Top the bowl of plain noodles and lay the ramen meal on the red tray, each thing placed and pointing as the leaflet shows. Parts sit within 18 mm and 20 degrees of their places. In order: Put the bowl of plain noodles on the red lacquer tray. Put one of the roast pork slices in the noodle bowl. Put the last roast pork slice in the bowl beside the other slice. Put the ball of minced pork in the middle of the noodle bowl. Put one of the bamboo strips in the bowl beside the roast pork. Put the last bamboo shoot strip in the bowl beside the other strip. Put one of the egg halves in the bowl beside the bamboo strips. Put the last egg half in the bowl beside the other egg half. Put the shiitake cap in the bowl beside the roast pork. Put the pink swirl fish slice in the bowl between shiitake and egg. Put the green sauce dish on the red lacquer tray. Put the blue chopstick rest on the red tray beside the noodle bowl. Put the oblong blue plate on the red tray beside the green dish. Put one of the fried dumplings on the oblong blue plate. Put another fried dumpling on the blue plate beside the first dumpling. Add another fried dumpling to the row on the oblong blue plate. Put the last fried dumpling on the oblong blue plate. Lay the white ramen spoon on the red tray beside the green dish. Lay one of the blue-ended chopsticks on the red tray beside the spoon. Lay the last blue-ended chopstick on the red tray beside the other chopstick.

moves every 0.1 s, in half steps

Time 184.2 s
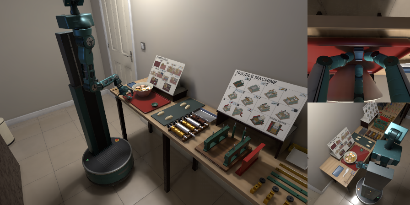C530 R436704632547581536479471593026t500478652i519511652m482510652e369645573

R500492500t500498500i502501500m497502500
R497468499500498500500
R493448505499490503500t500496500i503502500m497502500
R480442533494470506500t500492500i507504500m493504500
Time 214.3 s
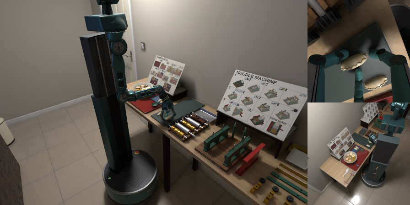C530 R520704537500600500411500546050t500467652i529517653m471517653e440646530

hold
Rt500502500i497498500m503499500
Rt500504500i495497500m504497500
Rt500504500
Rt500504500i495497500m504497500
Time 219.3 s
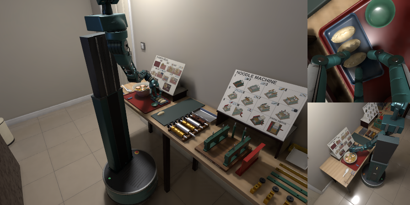C530 R501699618521594473411529534043t500470653i526515652m474515652e457632577

R523476458510470509500i503502500
R525480446512464510500
R525484432514454516500
R520490419514442522500
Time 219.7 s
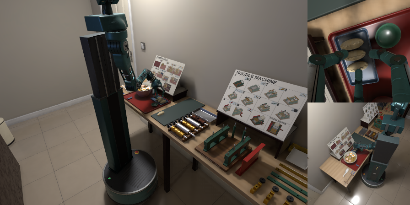C530 R506694609518597485403520515052t500466653i529517653m471517653e454642555

R518496409513436525500
R518500402511438526500
R518506402509454518500
R516510407505478507500
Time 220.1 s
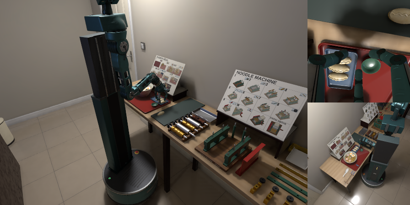C530 R510694587501600500405501470052t500466653i529517653m470517653e447646534

R512512419501494502500
R509512435
R504508456
R501504480
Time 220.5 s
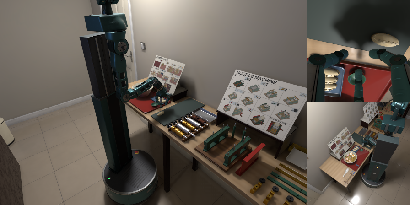C530 R511696573500600501405500468052t500466653i529517653m470517653e441646529

hold
hold
hold
R500496500
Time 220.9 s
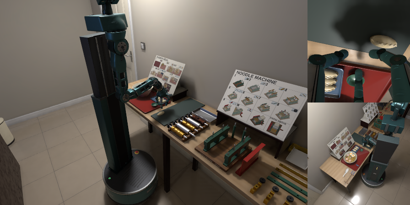C530 R512696572500600500405500468052t500466653i529517653m470517653e441646529

R500482500e500482500
R500466500e500464500
R500456500e500456500
R498458501e500458500
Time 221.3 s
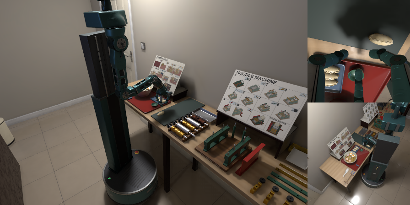C530 R512690572500600500405500468052t500466653i529517653m470517653e441640529

R500464500e500460500
R500480500e500474500
hold
hold
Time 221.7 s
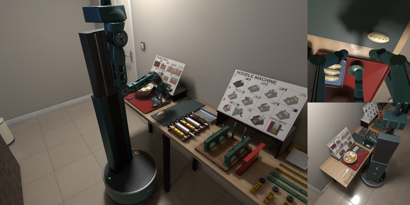C530 R511685572500600500405500468052t500466653i529517653m470517653e441634529

hold
hold
R496504478500504500500
R493510456500512500500
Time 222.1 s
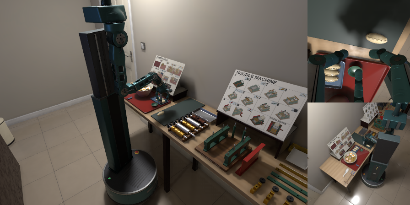C530 R511685569500600500405500470052t500466653i529517653m470517653e440635528

R489514438500520500500
R488514432500524500500
R489514440500520500500
R493510456497512499500
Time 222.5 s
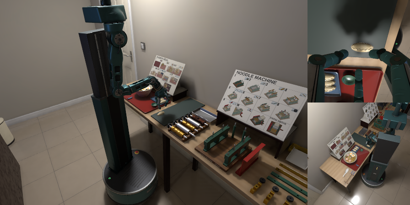C530 R509688557500600501401500484052t500466653i529517653m470517653e433634525

R496506476497506499500
hold
hold
hold
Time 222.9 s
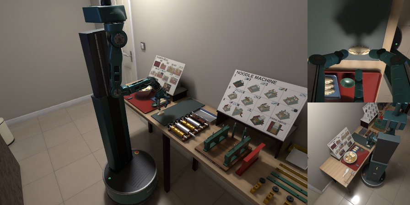C530 R508689555501600500401500486052t500466653i529517653m470517653e431633525

R500526500500502500500
R499550498
R499558498500502500500
R500554500500502500500
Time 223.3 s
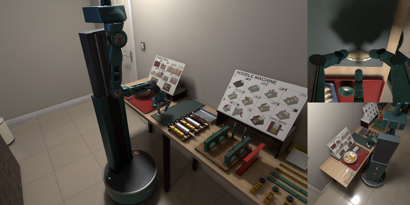C530 R508699554500600500401500487052t500466653i529517653m470517653e431633525

R500542500
R500528500
R500514500
hold
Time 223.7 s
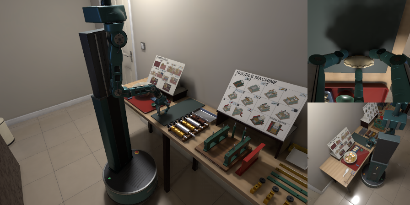C530 R508704555500600500401500488052t500466653i529517653m470517652e432634525

hold
Rt500503500i497499500m502499500
Rt500506500i496497500m504497500
hold
Rt500505500i495497500m504497500
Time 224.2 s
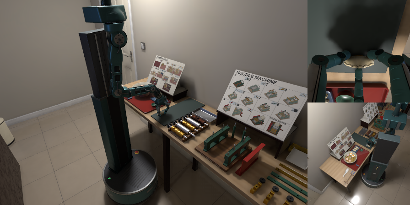C530 R508704555500600500401500488042t500471653i526515653m474515652e432634525

Rt500505500i496497500m504497500
Rt500505500i495497500m504497500
Rt500505500i495497500m504497500
Rt500502499i498499499m502499499
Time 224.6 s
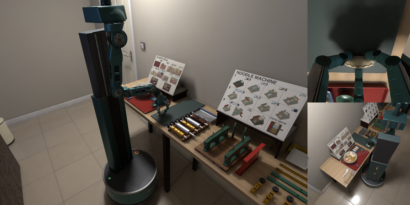C530 R508704555500600500401500488035t500475653i522512653m476514653e432634525

Rt500504498i495497497m506497497
hold
Ri497498499
hold
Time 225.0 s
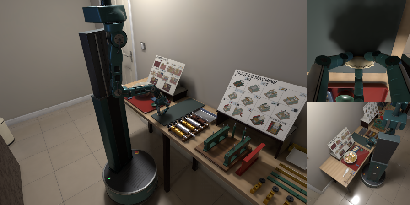C530 R508704554500600500401500488032t500476652i520512652m477513652e432634525

hold
R499476504
R499454515503500501500
R495452544506500504500
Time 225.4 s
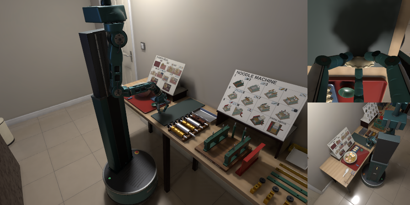C530 R508698557500600501401500488032t500476652i520512652m478513652e432634525

R491464575506500506500
R489480593509500507500
R488492598512500510500
R486500598513500512500
